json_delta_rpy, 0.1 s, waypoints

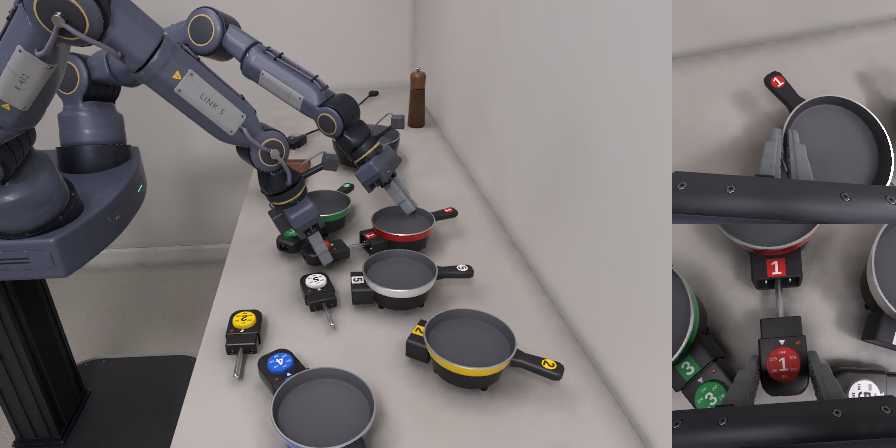R 572 -197 854, 35 13 -93, 36 -93 1, 49. L 750 -82 876, 59 -26 -76, -38 -92 2, 6. Camera 599 -996 1335, 1 88 -47, 100 -3 -4

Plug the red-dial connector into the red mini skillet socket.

{"right": {"position": {"x": 5.4, "y": 2.2, "z": -3.4}, "rotation": {"roll": 1.0, "pitch": -1.7, "yaw": 0.0}, "grip": 0.36}, "left": {"position": {"x": -0.6, "y": -0.1, "z": -6.9}, "rotation": {"roll": 1.7, "pitch": 0.2, "yaw": -0.3}, "grip": 0.00}}
